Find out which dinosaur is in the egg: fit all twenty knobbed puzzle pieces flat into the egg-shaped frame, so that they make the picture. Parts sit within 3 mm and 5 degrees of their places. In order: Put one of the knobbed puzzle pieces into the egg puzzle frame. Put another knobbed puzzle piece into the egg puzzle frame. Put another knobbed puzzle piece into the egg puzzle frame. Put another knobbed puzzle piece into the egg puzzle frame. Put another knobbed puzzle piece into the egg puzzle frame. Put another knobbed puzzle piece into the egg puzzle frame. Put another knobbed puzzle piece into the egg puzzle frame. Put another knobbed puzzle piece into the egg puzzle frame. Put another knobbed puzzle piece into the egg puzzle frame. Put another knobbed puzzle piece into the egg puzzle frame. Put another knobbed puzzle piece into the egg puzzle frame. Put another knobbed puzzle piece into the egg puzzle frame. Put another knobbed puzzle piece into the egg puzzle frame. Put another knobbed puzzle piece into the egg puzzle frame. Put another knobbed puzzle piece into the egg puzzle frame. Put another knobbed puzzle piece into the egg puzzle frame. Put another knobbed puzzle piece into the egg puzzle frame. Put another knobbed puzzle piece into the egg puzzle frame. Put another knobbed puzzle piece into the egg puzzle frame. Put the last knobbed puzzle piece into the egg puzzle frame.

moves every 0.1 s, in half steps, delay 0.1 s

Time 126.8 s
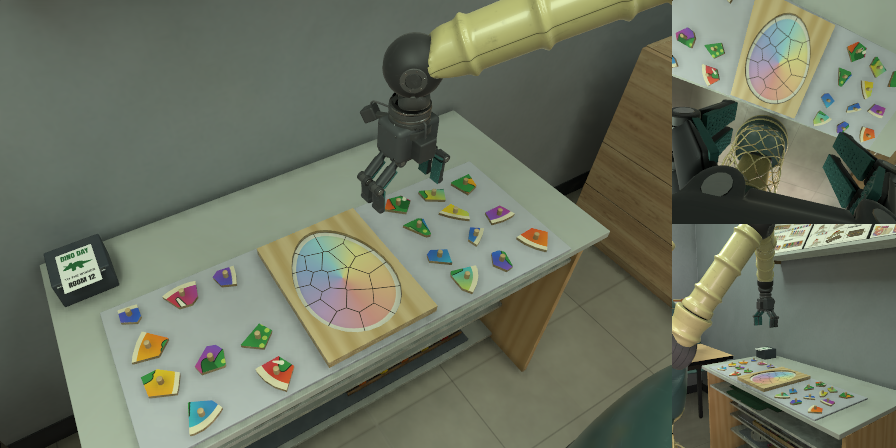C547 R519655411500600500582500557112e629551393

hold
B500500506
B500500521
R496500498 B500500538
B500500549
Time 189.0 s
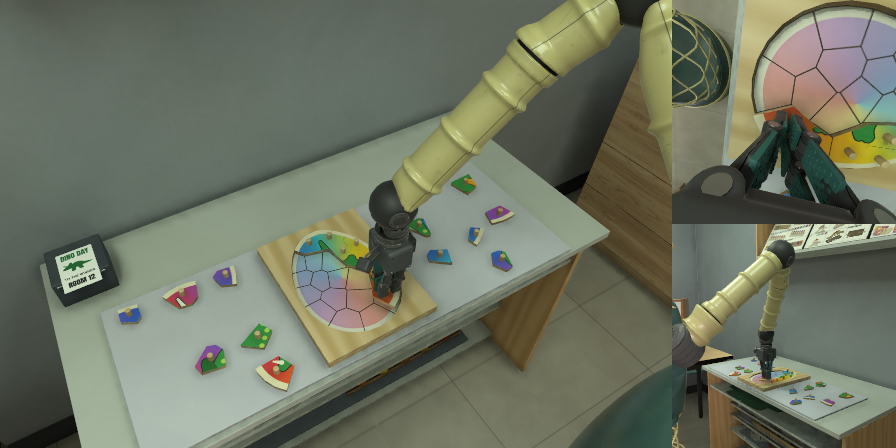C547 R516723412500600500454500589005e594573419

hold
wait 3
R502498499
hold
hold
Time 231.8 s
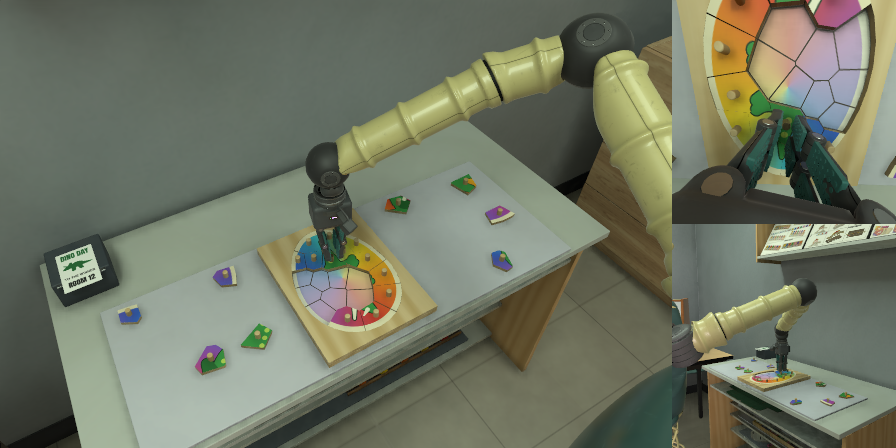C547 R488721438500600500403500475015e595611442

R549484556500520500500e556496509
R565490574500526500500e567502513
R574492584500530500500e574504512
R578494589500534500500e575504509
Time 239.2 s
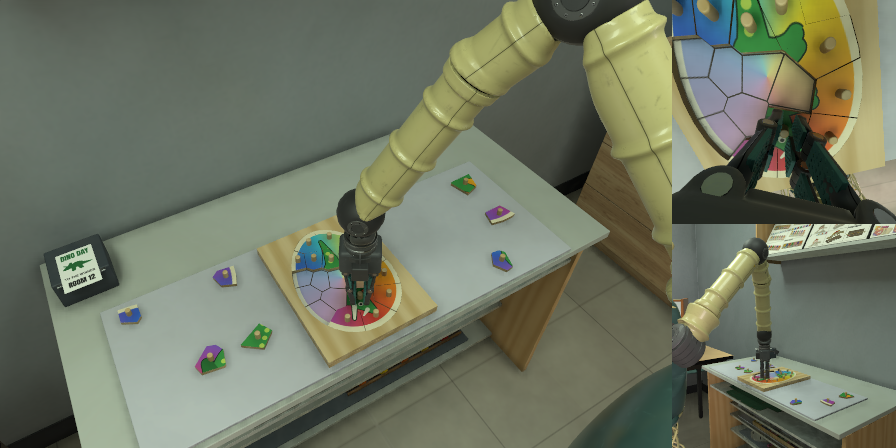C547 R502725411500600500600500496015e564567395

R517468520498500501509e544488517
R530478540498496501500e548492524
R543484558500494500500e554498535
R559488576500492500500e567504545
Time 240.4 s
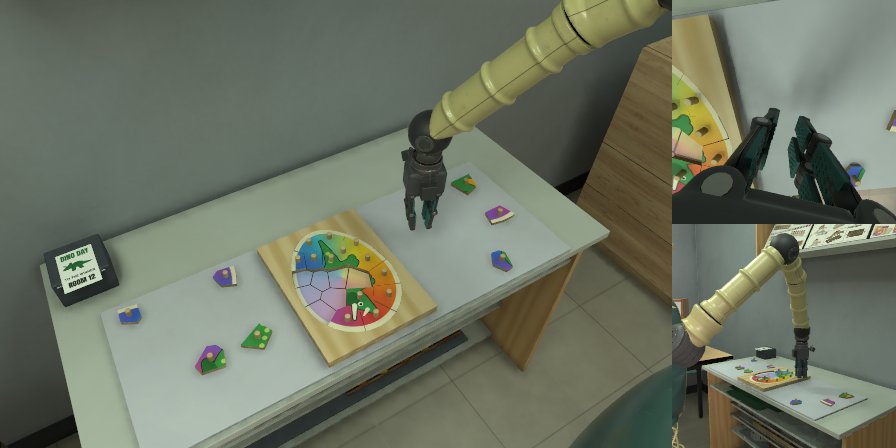C547 R538717458499600499599501512024e609570419

R572498594502490499500e574532533
R573500595502492499500e570536531
R573504595502492499500
R572512594500490500500
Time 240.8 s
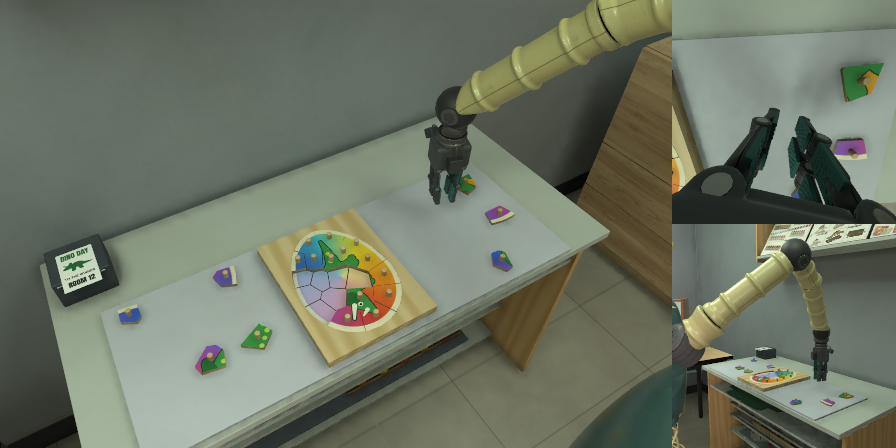C547 R555717479500600500598500519024e626577427

R571520592502490499500e553548530
R564524582502492499500e542546527
R552522568503494500500e530538522
R534520545503496500500
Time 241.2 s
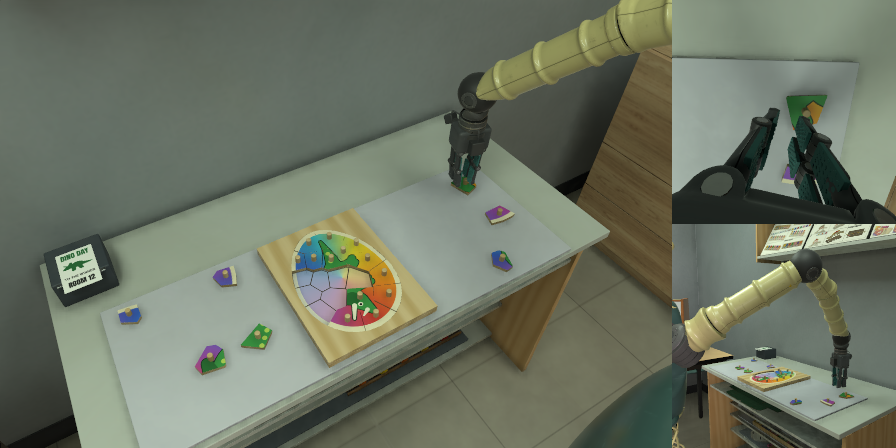C547 R569722498500600499597500525024e637588434

R518518527502496499500
R508512512502498499500
hold
hold
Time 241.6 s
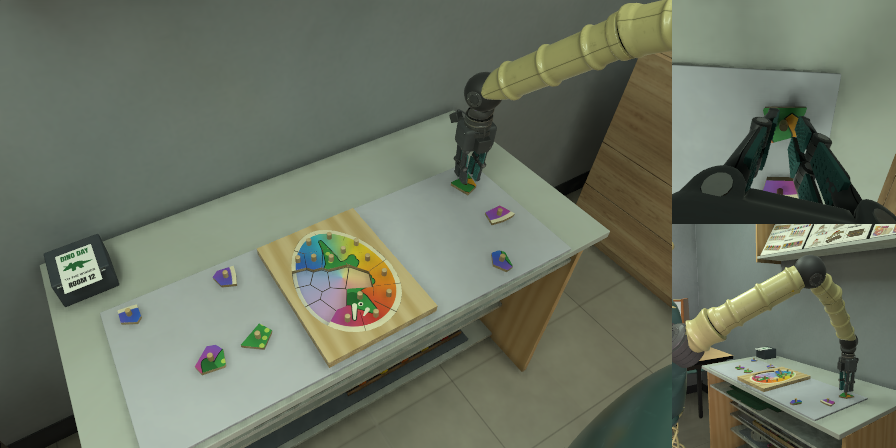C547 R573725504500600500596500527024e640593436

R497498497
R496500498
hold
R497498500
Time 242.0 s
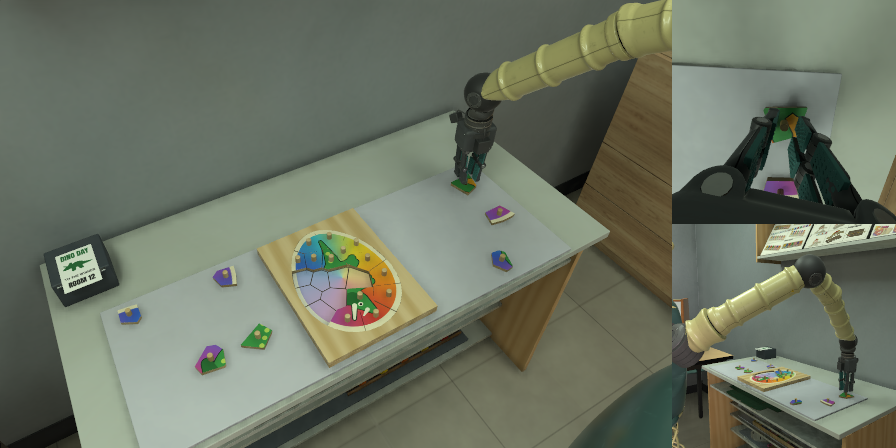C547 R573726504500600500596500527024e639593436

hold
hold
hold
R499512498
R499522498500500500496
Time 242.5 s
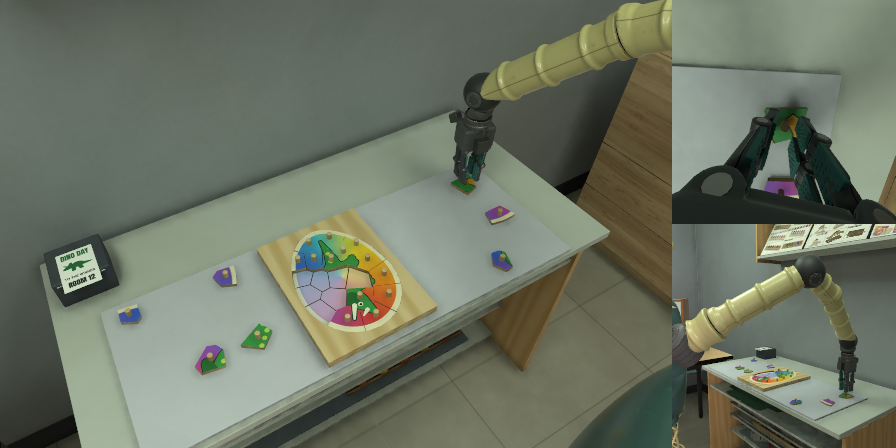C547 R573726504500600500596500527024e639593436

R500524500
R503520500
R502512499
R500506497500500500487
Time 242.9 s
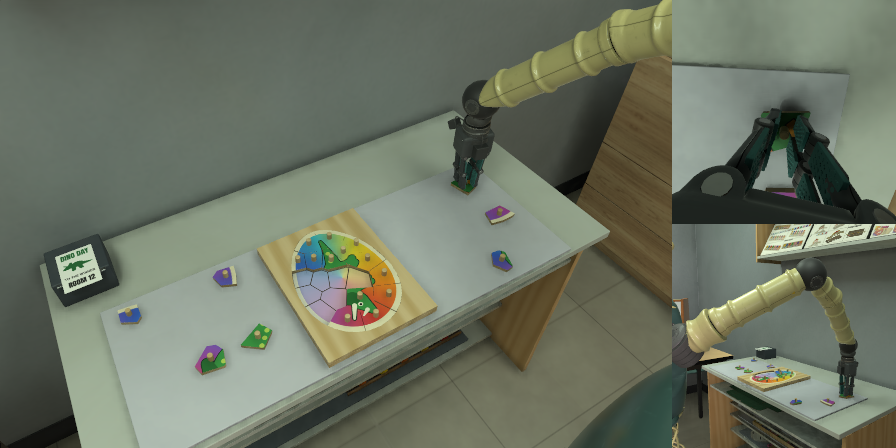C547 R573731504500600500596500527020e638595438

hold
R499500498
hold
R497496500
R499478498
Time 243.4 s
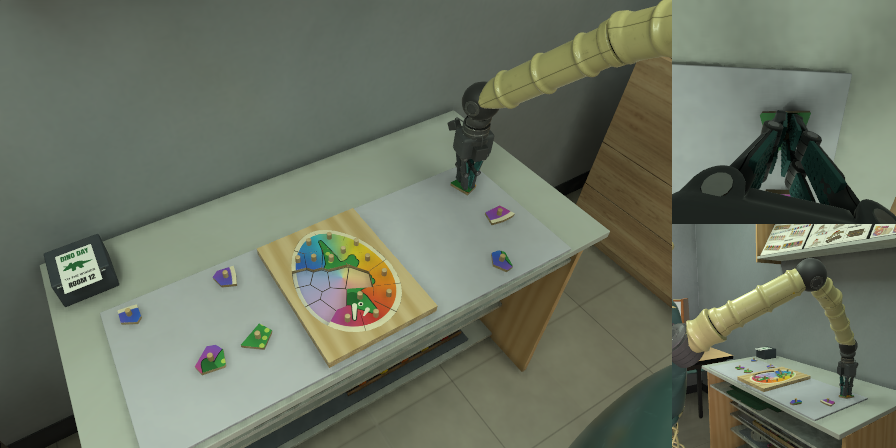C547 R573731504500600500596500527006e637595438

R499460498e516484488
R491450489500496500500
R481452479500494500500
R463460461500488500500
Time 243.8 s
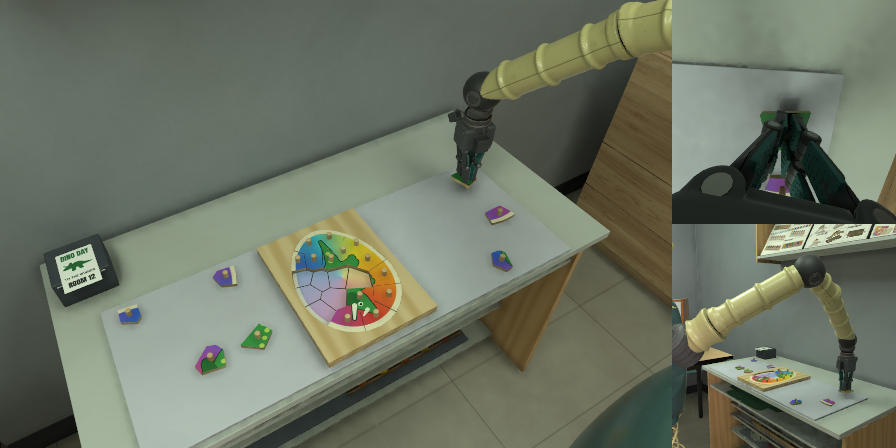C547 R572723502500600500596500529006e639592436

R448468441500482500500e485470483
R433474423500476500500e474470483
R420480413500474500500e464470484
R415488407500472500500e456474486
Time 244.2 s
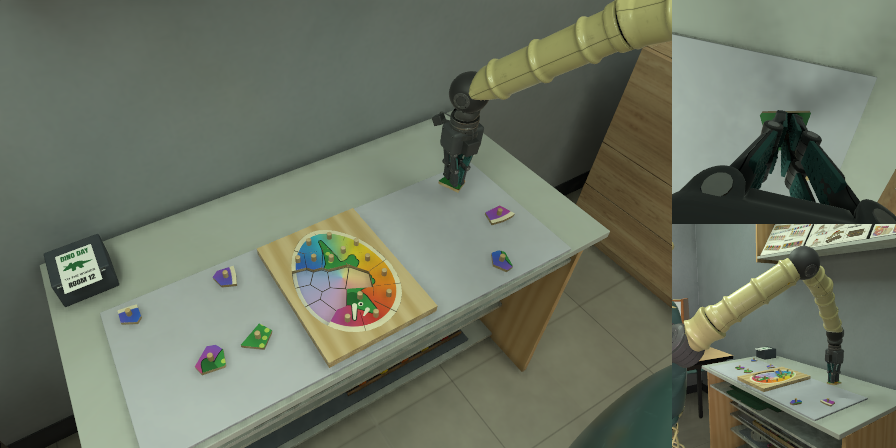C547 R559717489500600500590500543006e636585432

R415492407500470500500e450478488
R415496407499470498500e447482488
R414496405497472500500
R414498405498472501500
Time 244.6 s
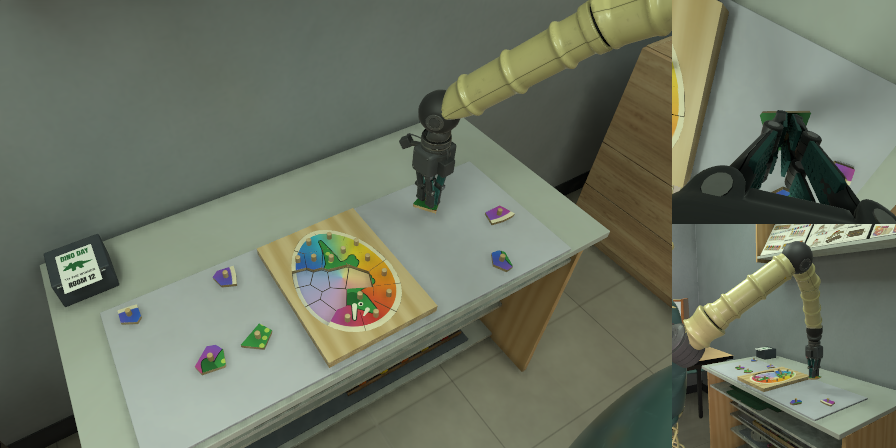C547 R541715468501600501579499561006e625579428

R412498407498470501500e437488489
R412500407498470501500e435496490
R414502408498470501500e433496487
R414502408498470501500e431498486
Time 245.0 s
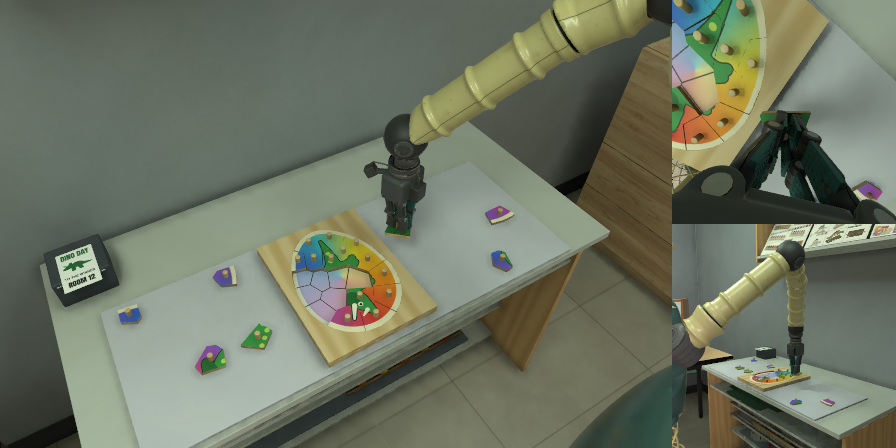C547 R522715448500600500564500577006e610576425

R415504410498472501500e429502486
R426512419500476500500e433506487
R439518434500480500500
R459518453498486501500
